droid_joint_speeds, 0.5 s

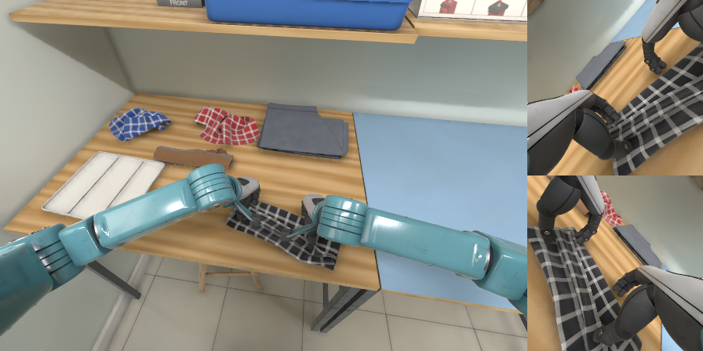R joints 62 27 -83 111 22 -83 76, 461 -55 805, -4 0 -100, 99 12 -4, 73, tips 15 2 124, 21 91 126, 4 89 125. L joints 45 31 -58 111 21 -79 49, 486 103 810, -3 1 -100, -97 23 3, 45, tips 16 -19 125, 21 -77 125, 4 -80 125. Torso joints 279. Base. Head 9 49. Camera 156 12 1332, 65 10 -75, 15 -99 0

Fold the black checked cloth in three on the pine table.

[-0.03, -0.04, 0.03, 0.10, -0.07, -0.22, 0.17, 0.40, 0.001, 0.015, 0.000, 0.000, -0.014, 0.000, 0.000, -0.011, 0.000, 0.07, 0.00, -0.02, -0.05, 0.14, 0.14, -0.23, 0.56, 0.000, 0.001, 0.000, 0.000, 0.005, 0.000, 0.000, 0.006, -0.001, 0.000, 0.000, 0.000, 0.000, 0.00, 0.00]
